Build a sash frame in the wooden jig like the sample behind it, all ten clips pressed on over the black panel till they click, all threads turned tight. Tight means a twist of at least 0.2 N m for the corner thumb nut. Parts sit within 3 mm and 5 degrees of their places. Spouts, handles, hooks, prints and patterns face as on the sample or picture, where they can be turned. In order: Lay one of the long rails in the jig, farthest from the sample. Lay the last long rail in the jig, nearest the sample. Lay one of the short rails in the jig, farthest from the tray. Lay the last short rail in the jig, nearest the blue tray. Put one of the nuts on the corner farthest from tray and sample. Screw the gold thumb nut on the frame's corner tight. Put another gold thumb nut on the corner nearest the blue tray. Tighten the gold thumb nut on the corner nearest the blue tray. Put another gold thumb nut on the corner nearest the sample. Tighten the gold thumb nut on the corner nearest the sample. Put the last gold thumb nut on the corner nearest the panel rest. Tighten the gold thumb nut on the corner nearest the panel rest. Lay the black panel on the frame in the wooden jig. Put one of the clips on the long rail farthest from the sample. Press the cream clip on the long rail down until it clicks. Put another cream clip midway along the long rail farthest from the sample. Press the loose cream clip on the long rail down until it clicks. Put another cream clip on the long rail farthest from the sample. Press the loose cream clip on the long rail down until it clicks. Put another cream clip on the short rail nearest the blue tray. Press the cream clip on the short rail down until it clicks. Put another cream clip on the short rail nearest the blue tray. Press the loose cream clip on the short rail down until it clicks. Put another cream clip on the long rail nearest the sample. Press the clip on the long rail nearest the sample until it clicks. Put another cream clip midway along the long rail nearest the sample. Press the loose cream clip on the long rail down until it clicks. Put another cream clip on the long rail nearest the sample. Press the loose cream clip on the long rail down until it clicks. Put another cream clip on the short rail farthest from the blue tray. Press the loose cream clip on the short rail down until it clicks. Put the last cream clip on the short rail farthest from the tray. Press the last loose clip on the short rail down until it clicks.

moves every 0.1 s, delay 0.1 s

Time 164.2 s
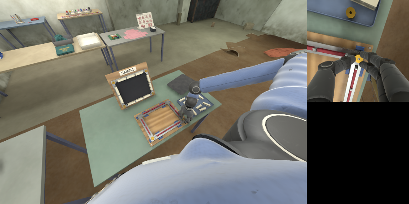C553 R566706355502600499564497424010t500482675i515515678m485514677e655563344

R500497498500495500500t500499500i500501500m500501500
R500497498499491500500t500498500i500502500m500502500
R499495498499487500500t500497500i500503500m500502500
R499493498500485499500t500497500m500503500
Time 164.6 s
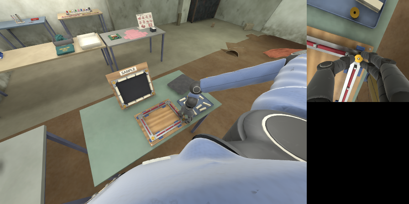C553 R566705356502600498574497433016t500479676i515518678m485517678e657563344

R499493498500484499500i500502499
R499495499500483500500t500499500i500503500m500504500
R500496499500480500500i500503500
R500496498500476500500t500499501e500495499
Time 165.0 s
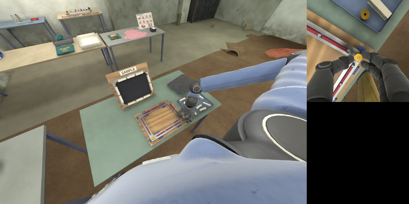C553 R566703356503600499589497455021t500478676i515521678m485521678e657563343

R500496498499473500500i500502500e500496499
R499497499500474500500i500501500m500501500
R499501499500481500500t500499500
R500505499500490499500
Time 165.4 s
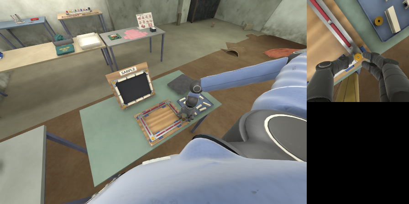C553 R566703355503600500599497488023t500477677i515522678m485522678e657562344

R500507499500496499500
R499507499t500504500i500496500m500496500
Rt500505500i500495500m500495500
Rt500505500i500495500
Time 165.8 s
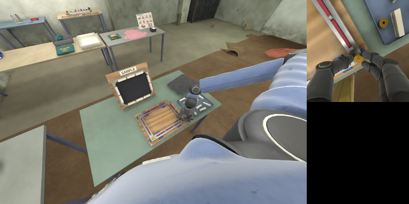C553 R566706356504600499600496492018t500479676i515520678m485519678e656563345

Rt500499500i500495500m500495500
R500500498500500500500t500499500i500495500m500495500
Rt500508497i500495498m500495498
Rt500523490i500485493m500485493
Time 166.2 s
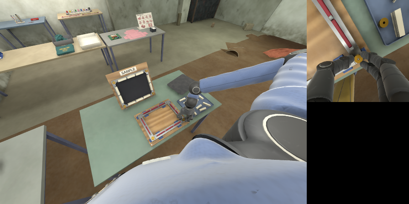C553 R566706356503600499600497492015t500479676i515516678m485516678e656563345

Rt500536481i500475487m500475487
R500499499500501500500t500538478i500472486m500472486
R500498498500508500500
R500498498500515500500t500536479m500472486
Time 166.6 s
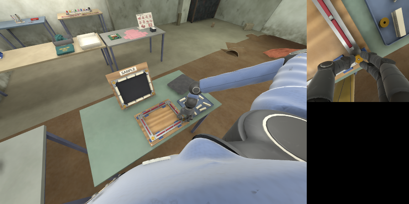C553 R566706355503600499599497488010t500482675i515515677m485515677e656563345

R500498497500519500500
R500498497500520500500
R499498496500520500500
R499498496500521499500
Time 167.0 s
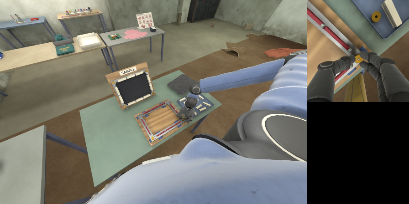C553 R566706355503600499593497463011t500482675i515514677m485516677e656563344

R498498495500521500500e499498500
R498498495500520500500
R498498495500514500500
hold
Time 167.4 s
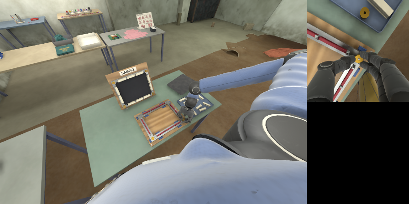C553 R566706355503600499582497443011t500482675i515514677m485517678e655563344

hold
R499498496500501500500t500528486i500479491m500476490
R500498498500500500500t500510496i500493497m500492497
R500498498t500499500i500501500m500501500
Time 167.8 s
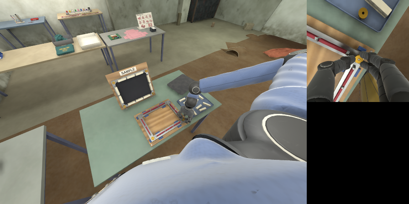C553 R566706356503600499582497443012t500482675i515514677m485518678e656563344

R500497498t500498500i500502500m500501500
R500494498t500497500i500503500m500502500
R500492498
R499489498m500501499
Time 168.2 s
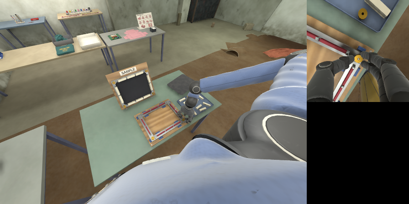C553 R567704356503600499582497442018t500478676i515518678m485520678e656563344

R499487499500501500500t500497500i500506500m500504500
R500483501500505500500t500496500i500507500m500505500
R502481502500512500500
R504486505500522500500t500498501
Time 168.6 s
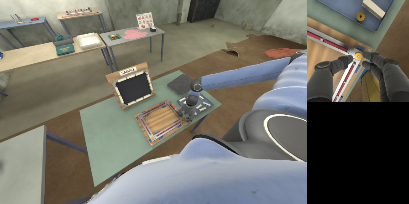C553 R567698357502600499576497436027t500474676i515524678m485524678e659561341

R506492507500530500500i500502500
R507496510500535500500
R507498510500537500500
R507499510500537500500e505496494
